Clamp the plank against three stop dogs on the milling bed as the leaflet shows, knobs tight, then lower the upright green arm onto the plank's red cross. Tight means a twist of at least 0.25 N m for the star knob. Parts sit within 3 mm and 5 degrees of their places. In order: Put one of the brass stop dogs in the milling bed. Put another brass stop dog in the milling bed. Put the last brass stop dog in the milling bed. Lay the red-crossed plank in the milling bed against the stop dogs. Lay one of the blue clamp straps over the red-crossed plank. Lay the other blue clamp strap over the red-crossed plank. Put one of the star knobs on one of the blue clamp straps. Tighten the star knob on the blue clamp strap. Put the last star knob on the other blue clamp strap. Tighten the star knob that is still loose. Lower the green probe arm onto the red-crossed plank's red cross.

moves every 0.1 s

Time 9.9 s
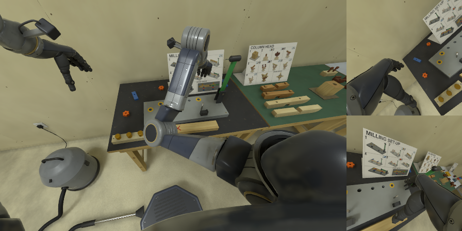C551 R526581372497600504555498584096t515488623i521606624m504606625r487607622l472604602e489585301 L415559344501600501499501400096t515512623i521394624m504394625r487393622l472396602e383559268 E481551

R501500499 L501499499
R501498499 L501497499
R501492499e500492501 L501492499e501493501
R501484499e500485500 L502485499e501485501
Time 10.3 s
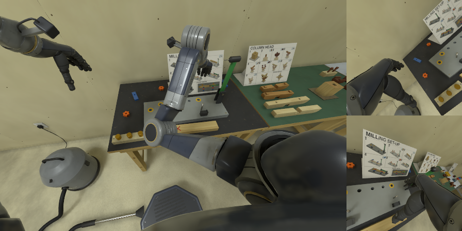C551 R526580372497600504555499584096t515488623i521606624m504606625r487607622l472604602e489585301 L415559344501600501499501400096t515512623i521394624m504394625r487393622l472396602e383559268 E481551

R501479499e501479501 L502478499e501479501
R501475499e500476502 L501474498e501476502
R502475499e500477503 L501474499e501477502
R502479499e501481501 L501480499e501481502
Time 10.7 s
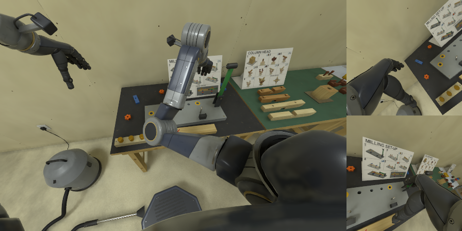C551 R526579372497600504555498584096t515488623i521606624m504606625r487607622l472604602e488585302 L415557345501600501499501400096t515512623i521394624m504394625r487393622l472396602e383559268 E481551

R501480499e501480500 L501481499e501481501
R501478499e500479500 L501478499e500479501
R501479499e500480500 L501478499e500479501
R501480499e500480500 L502480499e500480501
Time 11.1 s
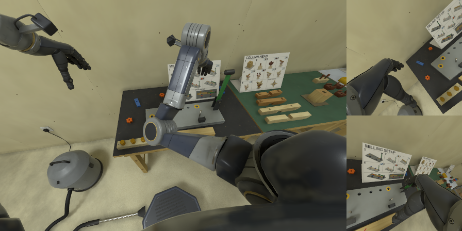C551 R526579372497600504555498584096t515488623i521606624m504606625r487607622l472604602e488585302 L415557344501600501499501400096t515512623i521394624m504394625r487393622l472396602e383559268 E481551

R501481499e500481500 L502481499e500481501
R501482499e501482500 L501481499e500482501
R501483499e501482499 L501482499e500482500
R502486499e501484498 L501486499e500485499
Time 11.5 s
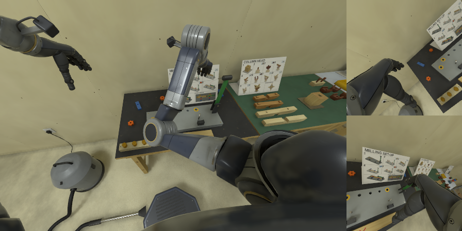C551 R526580372497600504555498584096t515488623i521606624m504606625r487607622l472604602e489586301 L415559344501600501499501400096t515512623i521394624m504394625r487393622l472396602e383560268 E481551

R501492499 L501492499
R501498499
hold
hold
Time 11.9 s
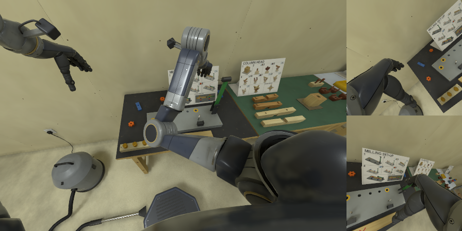C551 R526581372497600504555498584096t515488623i521606624m504606625r487607622l472604602e489585301 L415559345501600501499501400096t515512623i521394624m504394625r487393622l472396602e383559268 E481551

hold
hold
L502499498
L503500499501500499500
